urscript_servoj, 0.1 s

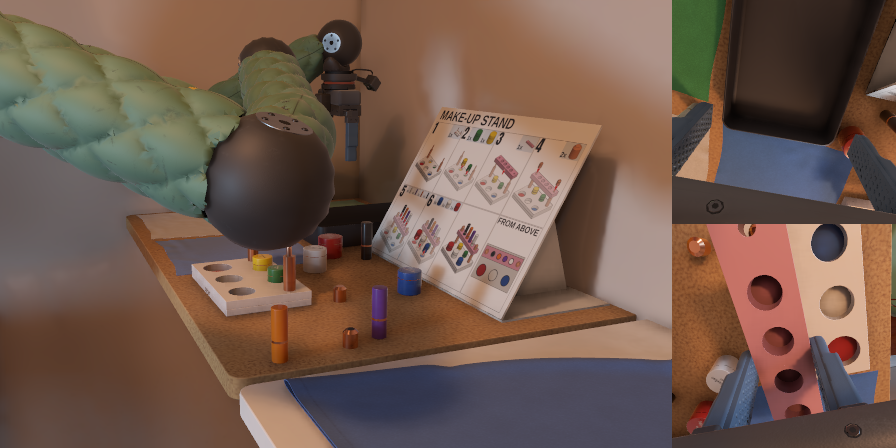R joints 64 41 -70 122 -106 102 -15, 625 -105 132, -1 0 -100, -100 -1 1, 42. L joints 58 28 -44 91 58 -116 44, 860 175 174, 0 0 -100, 0 -100 0, 110. Torso joints 682. Base. Camera 282 -1177 354, 38 90 -22, 92 -39 0
servoj([1.1207, 0.7188, -1.2288, 2.1356, -1.8439, 1.7769, -0.2532]) # right
rq_move(158) # right
servoj([1.0037, 0.4843, -0.7746, 1.5905, 1.0172, -2.0190, 0.7703]) # left
rq_move(0) # left
set_torso([0.682])
set_base([0.000, 0.000, 0.0000])

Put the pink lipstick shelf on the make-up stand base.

servoj([1.1148, 0.7196, -1.2328, 2.1355, -1.8529, 1.7706, -0.2571]) # right
rq_move(174) # right
set_base([0.000, 0.000, 0.0002])
